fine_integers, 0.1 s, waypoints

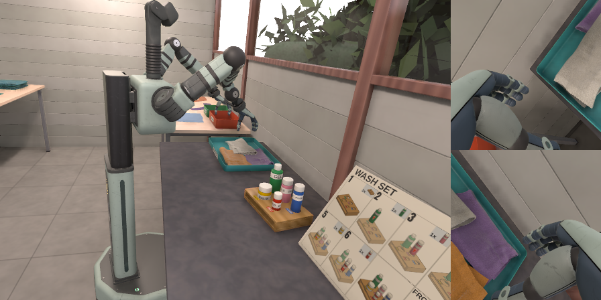R 493 -94 198, 1 0 -100, 99 -14 1, 70, tips 13 -2 105, 18 80 106, 3 81 105, -10 81 102. L 541 278 187, 0 0 -100, -95 31 0, 70, tips 13 2 104, 17 -81 105, 3 -81 105, -10 -81 102. Base. Camera -236 -1261 578, 44 83 -34, 89 -44 8
49326,-9397,19811,23657,20624,102,7015,1302,-227,10457,1802,8026,10570,346,8070,10543,-1020,8113,10212,54145,27848,18735,18491,-25358,-11,7019,1251,215,10417,1742,-8065,10533,343,-8062,10495,-1048,-8066,10241,0,0,0

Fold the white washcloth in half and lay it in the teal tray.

done
